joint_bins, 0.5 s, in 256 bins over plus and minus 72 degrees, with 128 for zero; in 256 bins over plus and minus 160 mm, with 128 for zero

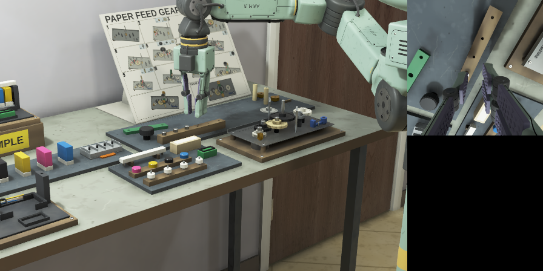R joints 31 110 -84 98 -69 93 134, 693 175 82, -1 0 -100, -91 -41 1, 21. Torso joints 552. Base. Camera -505 1156 570, 72 -61 -34, -64 -77 1

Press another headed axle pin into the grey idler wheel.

123 126 125 124 126 126 128 45 128 128 128 128
